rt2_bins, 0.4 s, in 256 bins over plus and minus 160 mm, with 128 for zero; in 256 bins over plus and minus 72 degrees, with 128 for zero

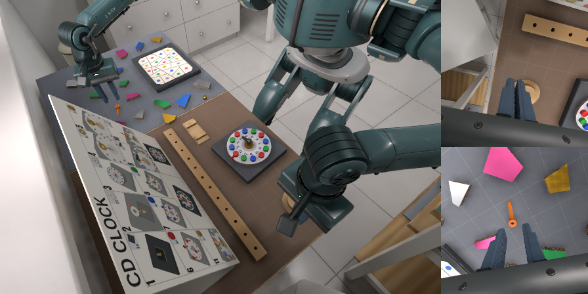R 576 -372 809, -1 -1 -100, 90 -44 0, 25. L 509 289 858, 1 0 -100, -17 -99 -1, 3. Base. Camera 719 321 1332, -38 -45 -81, -71 70 -6

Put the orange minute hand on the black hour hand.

0 128 128 117 129 128 127 196 128 128 128 128 128 128 240 128 128 128
